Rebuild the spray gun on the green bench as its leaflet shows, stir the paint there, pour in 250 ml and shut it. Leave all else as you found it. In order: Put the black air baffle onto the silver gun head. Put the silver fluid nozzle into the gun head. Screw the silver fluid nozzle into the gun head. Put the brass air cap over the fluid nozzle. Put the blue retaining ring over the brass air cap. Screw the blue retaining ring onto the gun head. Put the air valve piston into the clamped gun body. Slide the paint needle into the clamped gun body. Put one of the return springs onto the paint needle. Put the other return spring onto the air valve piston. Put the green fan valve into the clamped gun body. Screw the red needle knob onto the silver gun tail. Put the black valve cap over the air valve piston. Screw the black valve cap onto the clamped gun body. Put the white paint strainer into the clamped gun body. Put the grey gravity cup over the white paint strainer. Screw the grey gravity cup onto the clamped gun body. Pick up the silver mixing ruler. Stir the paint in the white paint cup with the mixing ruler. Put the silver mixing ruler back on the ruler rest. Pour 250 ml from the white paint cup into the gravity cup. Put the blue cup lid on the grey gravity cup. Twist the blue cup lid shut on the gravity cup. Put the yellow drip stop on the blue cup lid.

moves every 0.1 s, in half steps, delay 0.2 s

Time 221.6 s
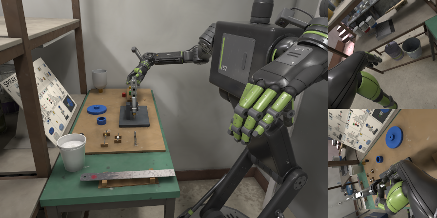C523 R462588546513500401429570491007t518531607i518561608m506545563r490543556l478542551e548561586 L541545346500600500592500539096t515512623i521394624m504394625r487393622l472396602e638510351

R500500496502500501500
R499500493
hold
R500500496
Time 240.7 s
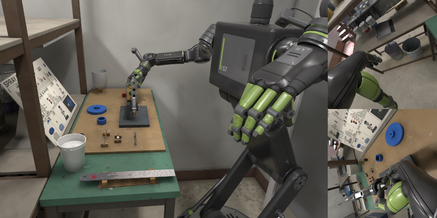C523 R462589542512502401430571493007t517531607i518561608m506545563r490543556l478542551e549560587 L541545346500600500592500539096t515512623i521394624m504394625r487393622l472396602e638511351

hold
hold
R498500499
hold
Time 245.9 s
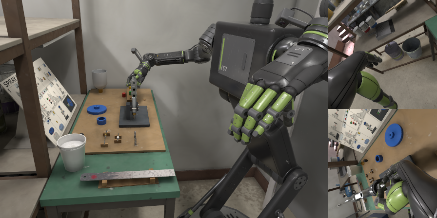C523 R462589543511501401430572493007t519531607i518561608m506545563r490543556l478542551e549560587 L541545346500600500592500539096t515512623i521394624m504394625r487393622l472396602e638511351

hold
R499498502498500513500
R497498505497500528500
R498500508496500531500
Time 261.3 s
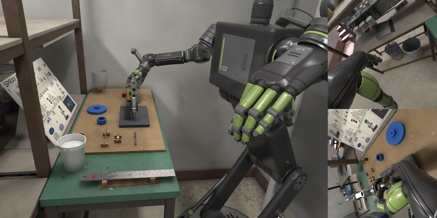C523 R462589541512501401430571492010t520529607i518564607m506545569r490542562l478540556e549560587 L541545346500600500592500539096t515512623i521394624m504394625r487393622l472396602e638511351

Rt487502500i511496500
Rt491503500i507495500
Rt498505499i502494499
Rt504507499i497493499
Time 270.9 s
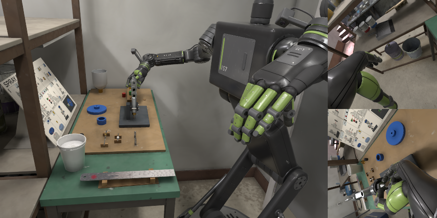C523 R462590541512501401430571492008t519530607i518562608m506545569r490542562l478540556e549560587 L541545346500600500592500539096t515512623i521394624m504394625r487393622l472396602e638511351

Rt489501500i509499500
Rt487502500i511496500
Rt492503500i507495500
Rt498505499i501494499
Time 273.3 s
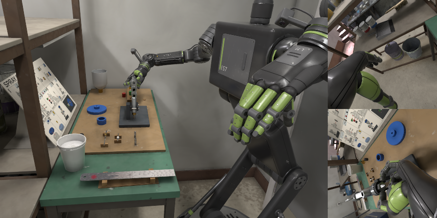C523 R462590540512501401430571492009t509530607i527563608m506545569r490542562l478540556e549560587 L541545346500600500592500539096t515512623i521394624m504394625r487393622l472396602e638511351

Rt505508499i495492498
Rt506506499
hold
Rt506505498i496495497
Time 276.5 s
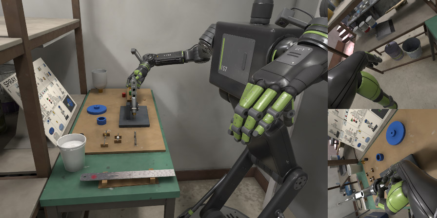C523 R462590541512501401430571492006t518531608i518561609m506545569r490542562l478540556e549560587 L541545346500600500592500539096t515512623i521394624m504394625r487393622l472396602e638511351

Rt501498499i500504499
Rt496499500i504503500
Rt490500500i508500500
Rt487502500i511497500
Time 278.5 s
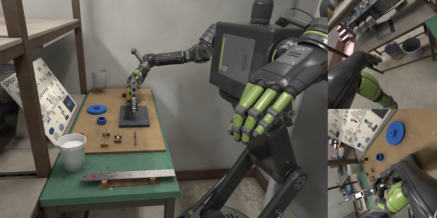C523 R462590541512501401430571492007t519531607i518561608m506545569r490542562l478540556e549560587 L541545346500600500592500539096t515512623i521394624m504394625r487393622l472396602e638511351

Rt498498500i502503500
Rt493500500i507501500
Rt488502500i510498500
Rt489503500i510496500
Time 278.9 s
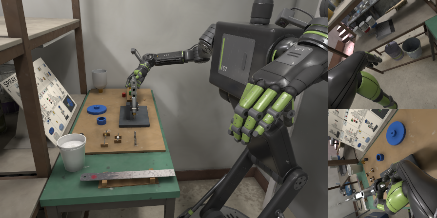C523 R462589540512501401430571492011t519528607i518565608m506545569r490542562l478540556e549560587 L541545346500600500592500539096t515512623i521394624m504394625r487393622l472396602e638511351

Rt494504499i505495499
Rt500506499i499493498
Rt504508499i496492498
Rt506506499i496493498
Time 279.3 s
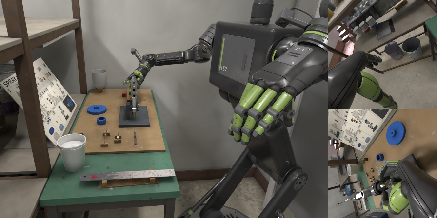C523 R462590541512501401430571492006t507532607i530561608m506545569r490542562l478540556e549560587 L541545346500600500592500539096t515512623i521394624m504394625r487393622l472396602e638511351

Ri496494498
Rt506505498i495495497
Rt507505498i495495497
Rt508505497i495495496
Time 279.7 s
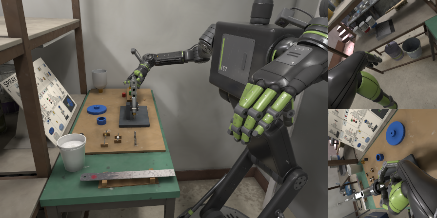C523 R462590541512501401430571492003t508533608i528559609m506545569r490542562l478540556e549560587 L541545346500600500592500539096t515512623i521394624m504394625r487393622l472396602e638511351

Rt508505497i495495497
Rt508505496i495494496
Rt507506496i496493496
Ri498493497
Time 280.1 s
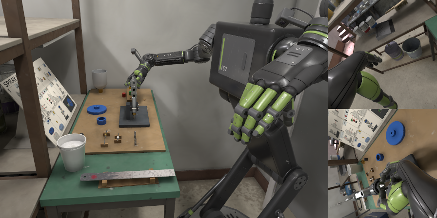C523 R462590541512501401430571492006t514532608i522562609m506545569r490542562l478540556e549560587 L541545346500600500592500539096t515512623i521394624m504394625r487393622l472396602e638511351

Rt503500499i499499499
Rt502499500i500502500
Rt502497499i500504499
Rt500498499
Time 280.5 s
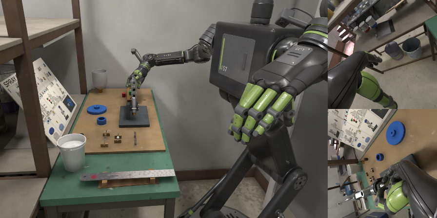C523 R462590541512501401430571492007t519531607i518562608m506545569r490542562l478540556e549560587 L541545346500600500592500539096t515512623i521394624m504394625r487393622l472396602e638511351

Rt494499500i504502500
Rt489501500i509499500
Rt488502500i511496500
Rt492503500i507495500
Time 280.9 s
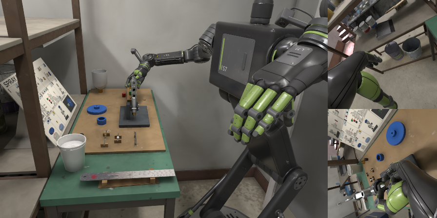C523 R462589540512501401430571492011t516529607i521565608m506545569r490542562l478540556e549560587 L541545346500600500592500539096t515512623i521394624m504394625r487393622l472396602e638511351

Rt498505500i502494499
Rt503507499i497493498
Rt505508498i495492498
Rt506506498
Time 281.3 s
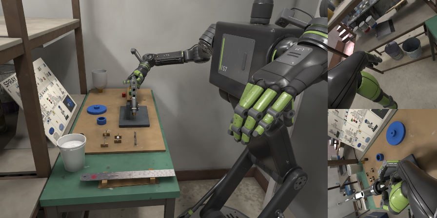C523 R462590541512501401430571492005t507532607i529560608m506545569r490542562l478540556e549560587 L541545346500600500592500539096t515512623i521394624m504394625r487393622l472396602e638511351

R499500497t506505498i496495497
Rt506505498i495495497
Rt507505498i495495497
Rt508505497i495495497
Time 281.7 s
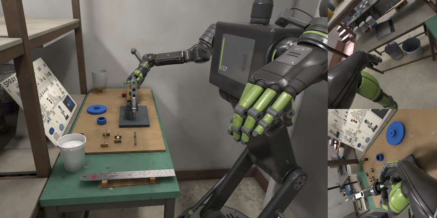C523 R462590541512501401430571492004t509533607i527559608m506545569r490542562l478540556e549560587 L541545346500600500592500539096t515512623i521394624m504394625r487393622l472396602e638511351

Rt508505497i495495497
Rt509505497
Rt508506496i497493496
Ri499493497
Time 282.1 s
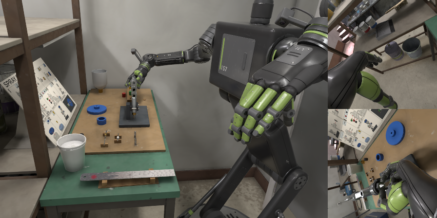C523 R462590541512501401430571492006t514532608i521562609m506545569r490542562l478540556e549560587 L541545346500600500592500539096t515512623i521394624m504394625r487393622l472396602e638511351

Rt503500498i499500499
Rt502498499i499504500
hold
Rt498499500i503503500
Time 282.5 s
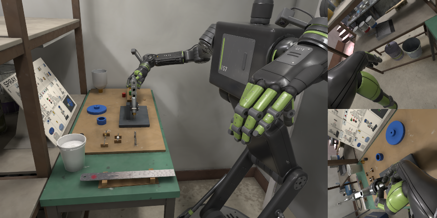C523 R463590541512501401431572492007t518530608i518561608m506545569r490542562l478540556e549560587 L541545346500600500592500539096t515512623i521394624m504394625r487393622l472396602e638511351

Rt492500500i508500500
Rt488502500i511497500
Rt489503500i509496500
Rt495504499i503495499
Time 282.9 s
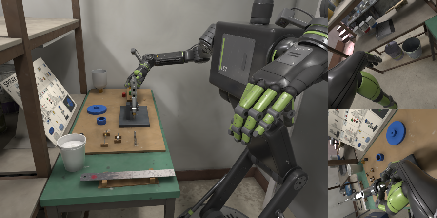C523 R462590540512501401430571492011t514529607i523565608m506545569r490542562l478540556e549560587 L541545346500600500592500539096t515512623i521394624m504394625r487393622l472396602e638511351

Rt501506499i498493498
Rt505508498i496492497
Rt506506499i496494498
hold
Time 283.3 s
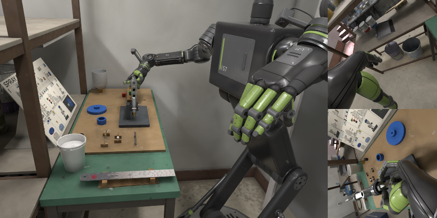C523 R462590540512501401430571492003t507533607i528558607m506545569r490542562l478540556e549560587 L541545346500600500592500539096t515512623i521394624m504394625r487393622l472396602e638511351

Rt506504498i496496498
Rt507504498i496496498
Rt507504497i495496497
Rt508504497i495496497
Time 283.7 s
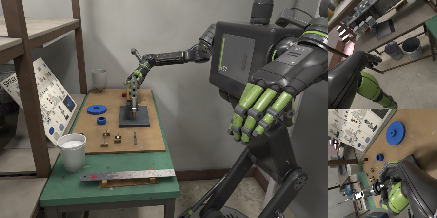C523 R462590541512501401430571492003t509533607i526559608m506545569r490542562l478540556e549560587 L541545346500600500592500539096t515512623i521394624m504394625r487393622l472396602e638511351

Rt508504497i496495497
Rt508505497i497494497
hold
Rt503499500i498500500
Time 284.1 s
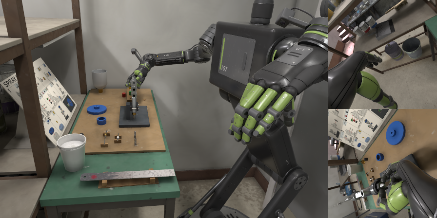C523 R463590541512501401430571492006t515532607i520561608m506545569r490542562l478540556e549560587 L541545346500600500592500539096t515512623i521394624m504394625r487393622l472396602e638511351

Rt503498499i499503500
Rt502497499i499504500
Rt499498499i501503499
Rt494499500i506501500
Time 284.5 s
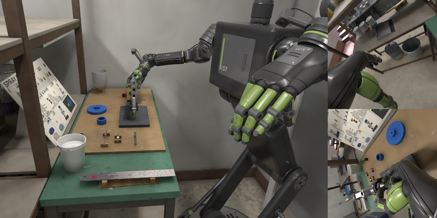C523 R462590541512501401430571492008t519530607i518562608m506545569r490542562l478540556e549560587 L541545346500600500592500539096t515512623i521394624m504394625r487393622l472396602e638511351

Rt489501500i510498500
Rt488503500i511496500
Rt492504500i506495500
Rt498506500i500494499
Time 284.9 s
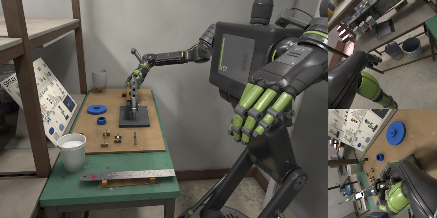C523 R462590540512501401430571492010t512529607i526564608m506545569r490542562l478540556e549560587 L541545346500600500592500539096t515512623i521394624m504394625r487393622l472396602e638511351

Rt504508499i496493498
Rt505508498i495493497
Rt505504499i496495498
Rt506504498
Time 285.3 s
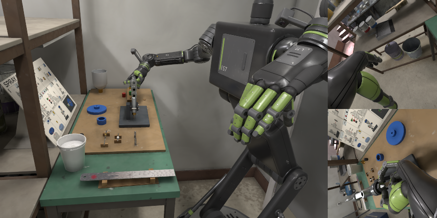C523 R462590540512501401430571492002t507535607i528558608m506545569r490542562l478540556e549560587 L541545346500600500592500539096t515512623i521394624m504394625r487393622l472396602e638511351

Rt506504498i496495497
Rt507504497i496495497
Rt507504497i495495497
Rt508504497i495495497
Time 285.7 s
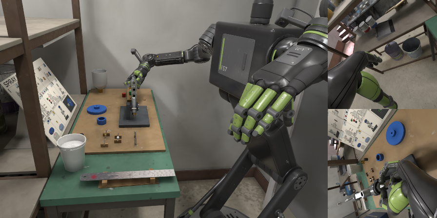C523 R462590541512501401430571492004t510533608i526559609m506545569r490542562l478540556e549560587 L541545346500600500592500539096t515512623i521394624m504394625r487393622l472396602e638511351

Rt507505497i495494497
Rt506505497
Ri499494497
Rt503499499i500502499
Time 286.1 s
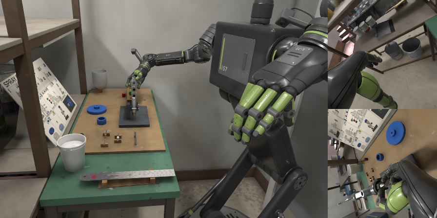C523 R462590541512501401430571492006t517532608i519561609m506545569r490542562l478540556e549560587 L541545346500600500592500539096t515512623i521394624m504394625r487393622l472396602e638511351

Rt502497499i499505499
R496498498t501497499
Rt496499500i504502500
Rt490501500i508499500
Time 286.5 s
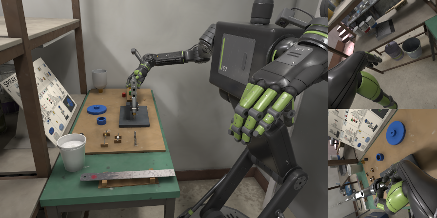C523 R462590540512501401430571492010t520529607i518564608m506545569r490542562l478540556e549560587 L541545346500600500592500539096t515512623i521394624m504394625r487393622l472396602e638511351

Rt487502500i511496500
Rt490503500i508495500
Rt497505500i503494500
Rt503507499i498493498
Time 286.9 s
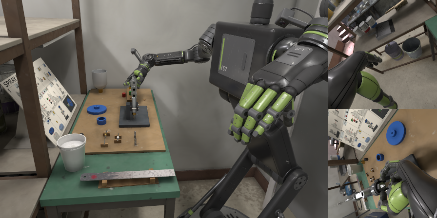C523 R462590540512501401430571492009t508530607i527563608m506545569r490542562l478540556e549560587 L541545346500600500592500539096t515512623i521394624m504394625r487393622l472396602e638511351

Rt505508498i495492497
Rt505505499
Rt506505499i496495498
Rt506504498i496495497
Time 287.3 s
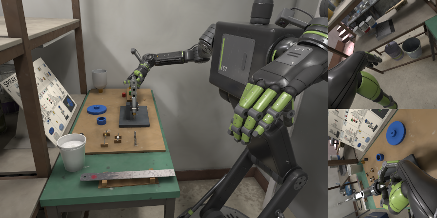C523 R462590540512501401430571492002t508534607i528558608m506545569r490542562l478540556e549560587 L541545346500600500592500539096t515512623i521394624m504394625r487393622l472396602e638511351

Rt507504498i495495497
Rt507504497i495495496
Rt507505497i494495496
Rt507505496i495494496
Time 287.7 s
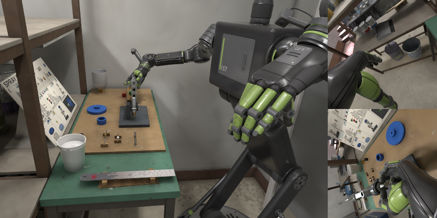C523 R462590541512501401430571492004t511533608i526560609m506545569r490542562l478540556e549560587 L541545346500600500592500539096t515512623i521394624m504394625r487393622l472396602e638511351

Rt506505497
Rt505505497
Rt502499500i499500500
Rt502498500i499503500
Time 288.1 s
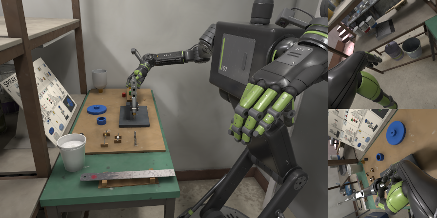C523 R462590540512501401430571492006t518532607i518561609m506545569r490542562l478540556e549560587 L541545346500600500592500539096t515512623i521394624m504394625r487393622l472396602e638511351

Rt501497500i499505500
Rt498498499i502503499
Rt493500499i507501499
Rt488502500i510497500
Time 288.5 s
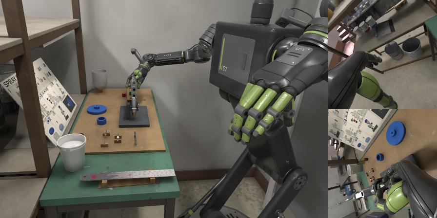C523 R462590540512501401430571492011t520529607i517565608m506545569r490542562l478540556e549560587 L541545346500600500592500539096t515512623i521394624m504394625r487393622l472396602e638511351

Rt488503500i510496500
Rt494504500i505495500
Rt500506499i499494499
Rt505508499i496492498
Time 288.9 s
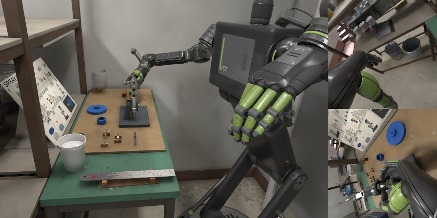C523 R462590540512501401430571492009t508530607i528563608m506545569r490542562l478540556e549560587 L541545346500600500592500539096t515512623i521394624m504394625r487393622l472396602e638511351

Rt506506499i496493498
hold
Rt506504498i496495497
Rt507504498i495495497
